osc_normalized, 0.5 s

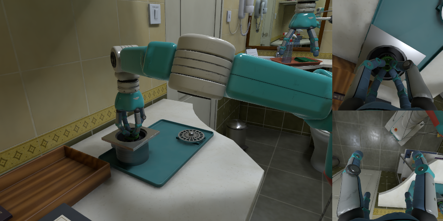R 419 21 288, 0 0 -100, 0 100 0, 126, tips 0 -73 123, 72 0 123, 0 72 123, -72 0 123. L 391 646 96, 1 1 -100, 35 -94 -1, 15, tips 0 14 123, 15 0 123, 0 -14 123, -12 0 123. Base. Camera -227 746 400, 88 -30 -36, -33 -94 -2

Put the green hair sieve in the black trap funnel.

[0.000, 0.000, 0.000, 0.000, 0.000, 0.000, -1.00, 0.000, 0.000, 0.000, 0.000, 0.000, 0.000, 0.000, 0.000, 0.000, 0.000, 0.000, 0.000, 0.002, -0.001, -0.070, 0.000, 0.000, 0.000, 0.99, 0.000, 0.000, 0.000, 0.000, 0.000, 0.000, 0.000, 0.000, 0.000, 0.000, 0.000, 0.000, 0.000, 0.000, 0.000]
